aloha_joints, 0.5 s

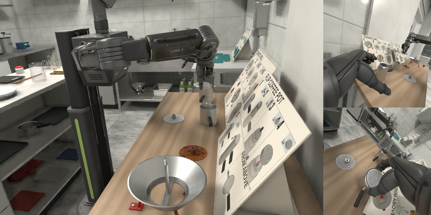R joints 103 48 -99 79 132 -77 -67, 538 -199 193, -1 0 -100, -8 100 0, 57, tips 13 4 105, 20 74 106, 5 75 105, -9 36 47, -18 35 43. L joints -8 65 10 104 140 -58 -18, 436 290 163, -12 -88 -45, -90 29 -33, 81, tips 13 11 103, 18 -88 105, 3 -90 105, -10 -90 102, -24 -88 86. Torso joints 705. Base. Camera 610 -1086 461, -24 90 -38, 97 23 -6
[-0.132, 1.132, 0.181, 1.809, 2.446, -1.006, -0.314, 1.00, 0.013, 0.011, 0.103, 0.018, -0.088, 0.105, 0.003, -0.090, 0.105, -0.010, -0.090, 0.102, -0.024, -0.088, 0.086, 1.803, 0.836, -1.726, 1.376, 2.310, -1.350, -1.174, 0.71, 0.013, 0.004, 0.105, 0.020, 0.074, 0.106, 0.005, 0.075, 0.105, -0.009, 0.036, 0.047, -0.018, 0.035, 0.043, 0.705, 0.000, 0.000, 0.000]

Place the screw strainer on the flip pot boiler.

[-0.132, 1.132, 0.180, 1.812, 2.445, -1.003, -0.313, 1.00, 0.013, 0.011, 0.104, 0.019, -0.090, 0.104, 0.003, -0.090, 0.105, -0.010, -0.090, 0.102, -0.024, -0.088, 0.086, 1.802, 0.838, -1.726, 1.375, 2.311, -1.352, -1.176, 0.53, 0.013, 0.023, 0.104, 0.019, 0.064, 0.105, 0.005, 0.066, 0.104, -0.009, 0.036, 0.047, -0.018, 0.035, 0.042, 0.705, 0.000, 0.069, -0.001]
